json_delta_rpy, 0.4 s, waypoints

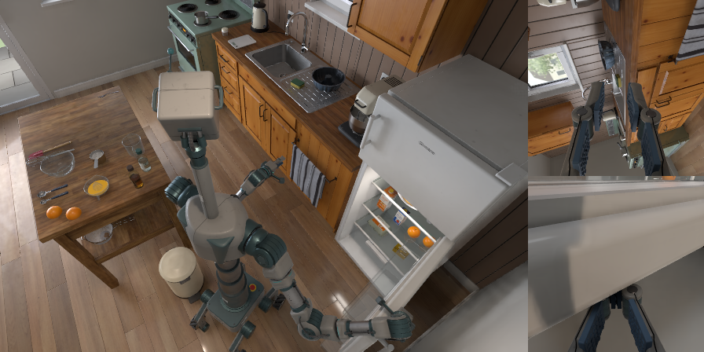R 216 -761 1040, 59 -12 -80, 79 -14 60, 0. L 561 65 1103, 97 -3 -26, -25 20 -95, 24. Base. Camera -381 -519 2358, 50 37 -78, 59 -81 -1

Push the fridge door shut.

{"right": {"position": {"x": 29.8, "y": 102.0, "z": -0.6}, "rotation": {"roll": -0.1, "pitch": -2.6, "yaw": 0.5}}, "left": {"position": {"x": 0.0, "y": 1.8, "z": -0.2}, "rotation": {"roll": -0.1, "pitch": 0.0, "yaw": 0.0}}, "base": {"forward": -0.1, "left": 0.3, "turn_left": 0.0}}
